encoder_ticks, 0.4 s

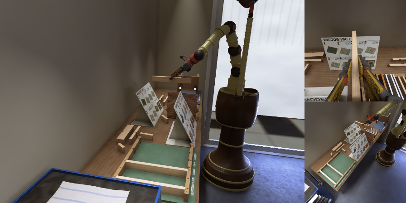R joints -65 26 -4 104 -66 38 -81, 474 584 1159, 71 19 -68, 26 -96 1, 18. Torso joints 245. Base. Camera -211 2242 1506, 44 -85 -30, -88 -47 2
1306,2349,2003,3237,1299,2485,1124,18,245,0,0,2048

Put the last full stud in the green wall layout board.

1306,2349,2003,3237,1298,2485,1124,8,245,-27,76,2048
